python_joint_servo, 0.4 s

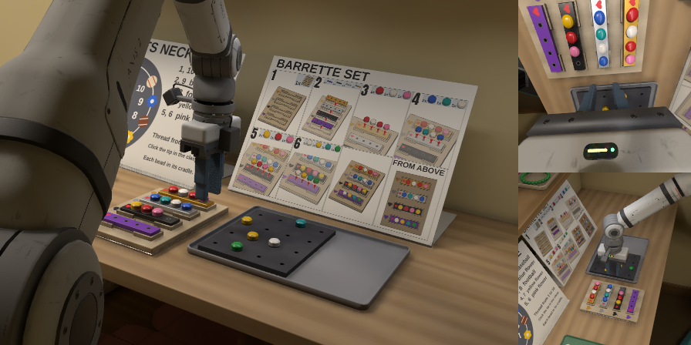R joints -45 44 80 0 56 110, 502 451 74, 0 0 -100, 91 42 0, 29. Torso joints 443. Camera -9 -343 419, 58 75 -31, 80 -59 8
arm.servo_j([-0.793, 0.767, 1.402, 0.004, 0.975, 1.927])
arm.gripper.move(0.029)
torso.move(0.443)

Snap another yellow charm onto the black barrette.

arm.servo_j([-0.702, 0.840, 1.310, 0.004, 0.996, 1.844])
